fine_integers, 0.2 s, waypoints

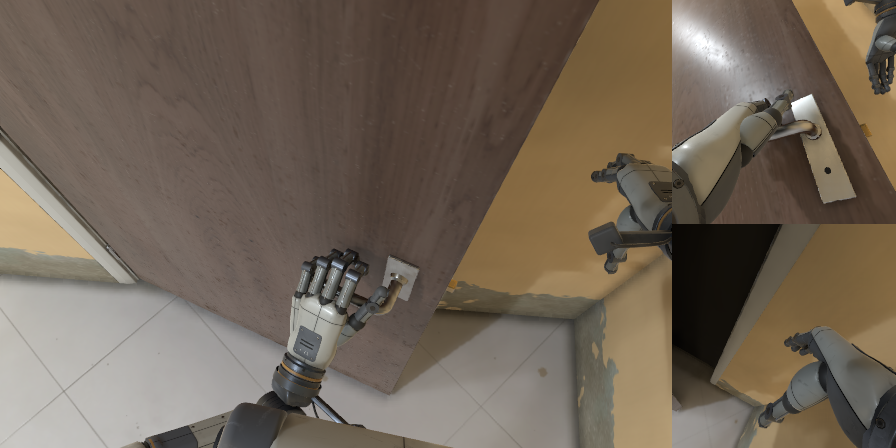R 432 -231 1104, 3 6 -100, 100 4 3, 96, tips 15 -12 123, 21 106 124, 4 106 125, -13 107 122, -28 104 102. L 366 63 1006, 86 -46 -23, -29 -6 -96, 0, tips 64 -96 80, 23 -80 105, 4 -84 111, -13 -78 105, -32 -68 91. Camera 90 76 1886, 37 3 -93, 8 -100 0
43183,-23063,110430,-21556,-22549,-1053,9600,1494,-1204,12306,2111,10565,12424,395,10633,12532,-1255,10668,12163,-2815,10436,10223,36616,6328,100635,-12541,17013,-15195,0,6441,-9558,7969,2285,-8014,10471,445,-8407,11110,-1337,-7811,10536,-3185,-6785,9055

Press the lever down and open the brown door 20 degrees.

43176,-23077,110431,-21557,-22548,-1053,9600,1492,-1200,12307,2113,10562,12425,393,10631,12533,-1256,10666,12164,-2816,10434,10224,35754,6723,102900,-12547,16968,-15213,0,6395,-9618,7950,2285,-8083,10555,444,-8396,11105,-1339,-7800,10531,-3252,-6754,9100
